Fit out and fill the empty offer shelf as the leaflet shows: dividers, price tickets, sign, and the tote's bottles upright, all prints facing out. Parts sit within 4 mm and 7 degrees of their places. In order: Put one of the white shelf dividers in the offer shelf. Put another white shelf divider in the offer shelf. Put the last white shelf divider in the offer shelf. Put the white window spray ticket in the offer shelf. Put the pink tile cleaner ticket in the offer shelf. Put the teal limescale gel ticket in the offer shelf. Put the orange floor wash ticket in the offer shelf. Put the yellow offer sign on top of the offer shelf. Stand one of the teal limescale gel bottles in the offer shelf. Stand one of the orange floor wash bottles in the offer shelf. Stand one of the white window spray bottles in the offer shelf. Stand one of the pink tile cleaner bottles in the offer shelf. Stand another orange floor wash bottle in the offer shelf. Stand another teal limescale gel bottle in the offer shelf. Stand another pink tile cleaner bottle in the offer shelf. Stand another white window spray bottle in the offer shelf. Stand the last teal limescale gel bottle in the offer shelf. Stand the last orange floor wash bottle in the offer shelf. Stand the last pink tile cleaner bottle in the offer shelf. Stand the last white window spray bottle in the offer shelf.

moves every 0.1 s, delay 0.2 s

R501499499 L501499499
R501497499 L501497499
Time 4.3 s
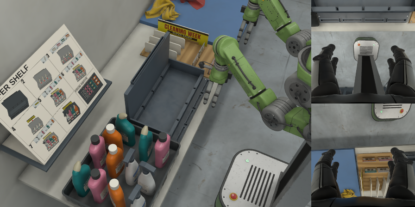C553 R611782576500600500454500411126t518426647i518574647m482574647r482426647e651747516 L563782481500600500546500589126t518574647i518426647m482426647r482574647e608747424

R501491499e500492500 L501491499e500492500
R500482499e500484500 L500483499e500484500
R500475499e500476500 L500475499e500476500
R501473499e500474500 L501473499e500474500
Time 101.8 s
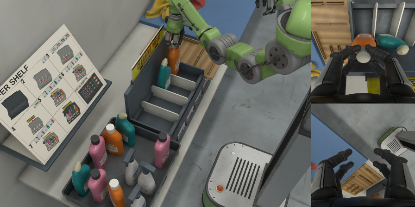C553 R639776612500600500532500405050t518467646i518533647m482533647r482467646e640728536 L520775546500600499454499411008t520511647i518487647m482488647r482513647e562723482

L501509499
L501505498
L501501498
L501499498
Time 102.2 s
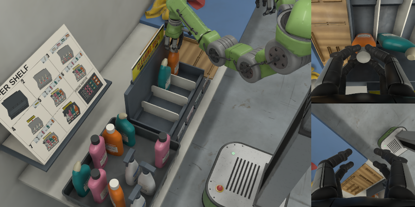C553 R639776612500600500532500405050t519467646i518533647m482533647r482467646e640728536 L520781546500600500453500412008t520511647i518487647m482488647r482513647e562725481

L502498496
L502498495
L502499495
L502499495
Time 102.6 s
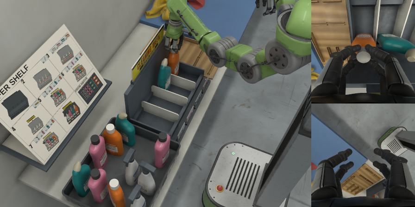C553 R639776612500600500532500405050t519467646i518533647m482533647r482467646e640728536 L521782546500600500453500412008t520511647i518487647m482488647r482513647e563726481

hold
hold
hold
L501501499t499499499i500502499m500501499r500500499
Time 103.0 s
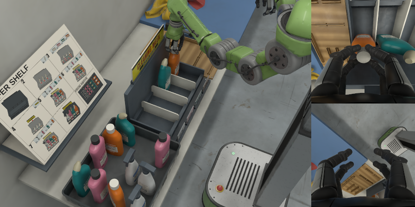C553 R639776612500600500532500405050t519467646i518533647m482533647r482467646e640728536 L521782545500600501453500412008t520511647i518487647m482488647r482513647e563727480

Lt499506500i500496500m500495500r500505500
Lt499514500i500487500m500487500r500512500
L500499498t499517500i500484500m500484500r500515500
L500489498t499513500m500487500r500512500
L500478497t500506500
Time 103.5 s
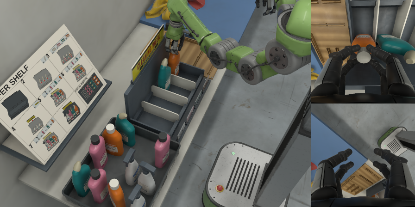C553 R639776612500600500532500405050t519467646i518533647m482533647r482467646e640728536 L521782545500600500453500412018t519517647i518484647m482484647r482517647e563727480

L499468492500498500500
L497463482500495500500r500501500
L492464465501489499500
L487468450502484498500
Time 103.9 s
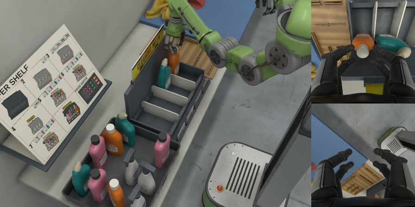C553 R639776613500600500532500405050t518467646i518533647m482533647r482467646e640728536 L521775544500600501454500411042t519529647i518472647m482471647r482529647e563725480

L484475440502480498500
L483481437502479499500
L483487435502479499500
L483492435502480499500
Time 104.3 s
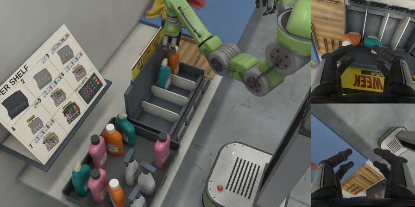C553 R639776612500600500532500405050t519467646i518533647m482533647r482467646e640728536 L517763529500600504469503405042t519529647i518471647m482471647r482529647e563726468

L483496434502479499500
L483499434502479499500
L483500433501479500500
L483500433501479500500
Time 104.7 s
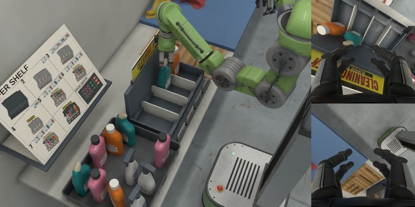C553 R639776612500600500532500405050t518467646i518533647m482533647r482467646e640728537 L508758500499600509502509400042t519529647i518471647m482471647r482529647e565728453

L482499433502479500500
L482499433502479501500
L483497433502479501500
L484497433502479501500
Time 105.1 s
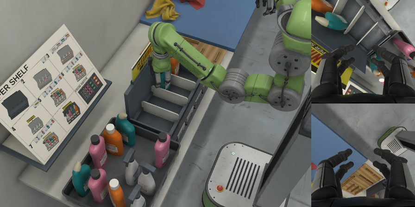C553 R639776612500600500532500405050t518467646i518533647m482533647r482467646e640728537 L501757474496599512530512406042t519529647i518471647m482471647r482529647e567729440

L483496434502479502500
L483498434501479502500
L483500435501479502500
L482504435501479502500
